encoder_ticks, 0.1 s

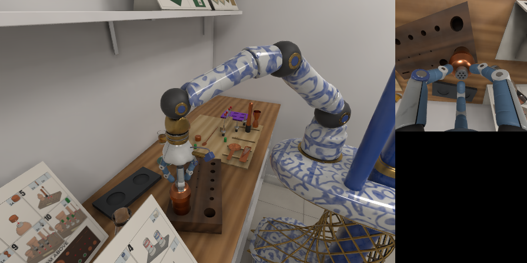R joints -54 46 7 64 -7 70 -14, 380 491 174, 3 -1 -100, 27 96 0, 37, tips 0 -27 146, 23 14 146, -23 13 147. Torso joints 532. Base. Camera 58 852 616, 50 -71 -49, -82 -57 -1
1432,2573,2122,2773,1969,2847,1893,37,0,-27,146,23,14,146,-23,13,147,532,0,0,2048

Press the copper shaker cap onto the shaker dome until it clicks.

1439,2550,2123,2764,1972,2879,1890,46,0,-31,146,26,15,146,-27,15,147,532,0,0,2048
